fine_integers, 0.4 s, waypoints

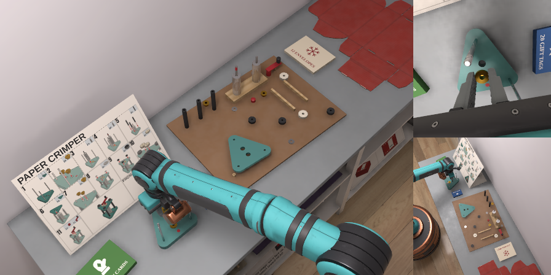R 550 348 80, 0 0 -100, 36 -93 0, 21. Camera -152 376 1403, 55 -14 -82, -34 -94 -7
55018,34804,8014,30880,5704,-44,2107

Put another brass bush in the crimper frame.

54900,34803,4624,30889,5702,55,1982
